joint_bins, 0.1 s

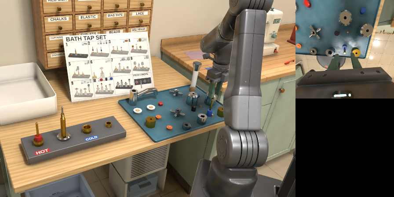R joints 67 34 91 0 55 -36, 178 -453 121, 0 0 -100, -52 -85 0, 37. Torso joints 426. Camera 158 769 760, 22 -83 -51, -95 -30 9

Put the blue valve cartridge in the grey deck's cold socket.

128 133 130 128 122 128 87 128
